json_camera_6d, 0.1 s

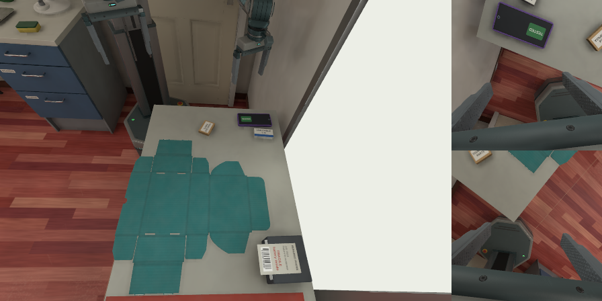R -324 -319 677, -8 56 83, -85 40 -35, 128. L 95 -319 876, -8 55 83, -85 39 -34, 128. Base. Camera 713, 8 -55 -83
{"right": {"position": [-0.324, -0.319, 0.677], "rotation": [0.520, 0.730, -0.444, -0.851, 0.396, -0.345], "gripper": 0.128}, "left": {"position": [0.095, -0.319, 0.876], "rotation": [0.517, 0.735, -0.439, -0.852, 0.394, -0.343], "gripper": 0.128}, "base": [0.000, 0.000, 0.000]}

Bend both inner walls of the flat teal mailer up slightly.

{"right": {"position": [-0.325, -0.319, 0.677], "rotation": [0.520, 0.730, -0.445, -0.851, 0.395, -0.346], "gripper": 0.128}, "left": {"position": [0.094, -0.319, 0.875], "rotation": [0.517, 0.735, -0.440, -0.852, 0.394, -0.344], "gripper": 0.128}, "base": [0.004, -0.041, 0.048]}
